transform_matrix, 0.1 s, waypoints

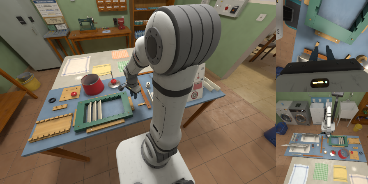R 416 18 121, -1 -4 -100, 89 46 -3, 26. Base. Camera -2 125 656, 63 -21 -75, -32 -95 0
matrix: -0.456 0.890 -0.014 0.416 0.889 0.456 -0.040 0.018 -0.029 -0.031 -0.999 0.121; gripper: 0.026
base: 0.000 0.000 0.000

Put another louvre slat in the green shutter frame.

matrix: -0.817 0.577 -0.025 0.404 0.565 0.790 -0.239 -0.028 -0.118 -0.209 -0.971 0.129
